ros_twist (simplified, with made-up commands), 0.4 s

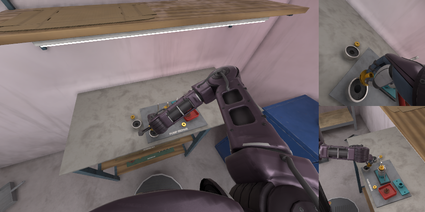R 417 -5 980, -1 -1 -100, 98 18 -1, 10, tips 13 27 105, 20 49 105, 5 50 105, -8 34 50, -18 33 45. Base. Head -7 52. Camera 126 -11 1522, 62 -7 -78, -12 -99 0

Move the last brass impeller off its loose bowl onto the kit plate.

twist: {linear: {x: 0.110, y: 0.034, z: -0.094}, angular: {x: 0.00, y: 0.00, z: 0.00}}
gripper: {position: 0.000}
thumb: {thumb_x: 0.000, thumb_y: 0.000, thumb_z: 0.000}
index: {index_x: 0.000, index_y: 0.000, index_z: 0.000}
middle: {middle_x: 0.000, middle_y: 0.000, middle_z: 0.000}
ring: {ring_x: 0.000, ring_y: 0.001, ring_z: -0.002}
little: {little_x: -0.001, little_y: 0.003, little_z: -0.004}
cmd_vel: {linear: {x: 0.000, y: 0.000}, angular: {z: 0.000}}
head: {pan: 0.00, tilt: 0.00}
